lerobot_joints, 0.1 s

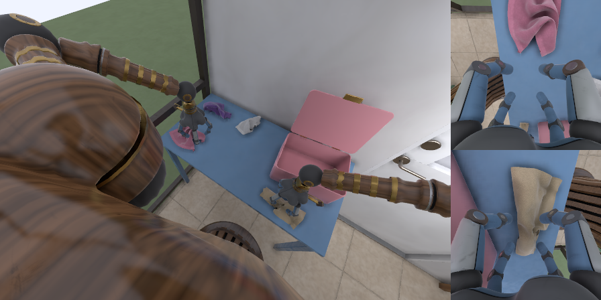R joints 31 82 -128 119 66 -61 -40, 443 -81 848, -8 0 -100, -71 71 6, 84, tips 0 -52 179, 52 0 179, 0 52 179, -52 0 179. L joints 84 100 -124 124 79 -56 -94, 450 489 969, 0 0 -100, 70 71 0, 80, tips 0 50 179, 49 0 179, 0 -50 178, -50 0 179. Torso joints 459. Base. Head 35 58. Camera 93 42 1685, 43 30 -85, 57 -82 0
{"right_j1.pos": 31.1, "right_j2.pos": 81.8, "right_j3.pos": -128.4, "right_j4.pos": 118.8, "right_j5.pos": 66.2, "right_j6.pos": -61.2, "right_j7.pos": -39.5, "right_grip.pos": 43, "right_thumb_x.pos": 0.0, "right_thumb_y.pos": -51.6, "right_thumb_z.pos": 178.7, "right_index_x.pos": 51.7, "right_index_y.pos": 0.4, "right_index_z.pos": 179.2, "right_middle_x.pos": -0.1, "right_middle_y.pos": 51.5, "right_middle_z.pos": 179.0, "right_ring_x.pos": -51.7, "right_ring_y.pos": -0.2, "right_ring_z.pos": 178.9, "left_j1.pos": 83.6, "left_j2.pos": 100.5, "left_j3.pos": -124.1, "left_j4.pos": 124.4, "left_j5.pos": 78.5, "left_j6.pos": -56.0, "left_j7.pos": -93.7, "left_grip.pos": 41, "left_thumb_x.pos": 0.0, "left_thumb_y.pos": 49.8, "left_thumb_z.pos": 178.9, "left_index_x.pos": 49.3, "left_index_y.pos": -0.1, "left_index_z.pos": 178.6, "left_middle_x.pos": 0.1, "left_middle_y.pos": -49.6, "left_middle_z.pos": 178.4, "left_ring_x.pos": -49.8, "left_ring_y.pos": 0.0, "left_ring_z.pos": 178.5, "t1.pos": 459.0, "forward.pos": 0.0, "left.pos": 0.0, "turn_left.pos": 0.0, "pan.pos": 35.1, "tilt.pos": 58.0}

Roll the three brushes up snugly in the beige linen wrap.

{"right_j1.pos": 31.3, "right_j2.pos": 83.0, "right_j3.pos": -127.6, "right_j4.pos": 121.1, "right_j5.pos": 65.3, "right_j6.pos": -62.6, "right_j7.pos": -37.6, "right_grip.pos": 43, "right_thumb_x.pos": 0.0, "right_thumb_y.pos": -51.7, "right_thumb_z.pos": 178.7, "right_index_x.pos": 51.5, "right_index_y.pos": 0.4, "right_index_z.pos": 179.4, "right_middle_x.pos": -0.2, "right_middle_y.pos": 52.3, "right_middle_z.pos": 179.2, "right_ring_x.pos": -51.9, "right_ring_y.pos": -0.3, "right_ring_z.pos": 178.9, "left_j1.pos": 83.6, "left_j2.pos": 100.5, "left_j3.pos": -124.1, "left_j4.pos": 124.4, "left_j5.pos": 78.5, "left_j6.pos": -56.0, "left_j7.pos": -93.7, "left_grip.pos": 41, "left_thumb_x.pos": 0.0, "left_thumb_y.pos": 49.6, "left_thumb_z.pos": 178.9, "left_index_x.pos": 49.4, "left_index_y.pos": -0.1, "left_index_z.pos": 178.5, "left_middle_x.pos": 0.1, "left_middle_y.pos": -49.4, "left_middle_z.pos": 178.4, "left_ring_x.pos": -49.6, "left_ring_y.pos": 0.0, "left_ring_z.pos": 178.4, "t1.pos": 458.8, "forward.pos": 0.1, "left.pos": 0.0, "turn_left.pos": 0.0, "pan.pos": 35.0, "tilt.pos": 58.0}
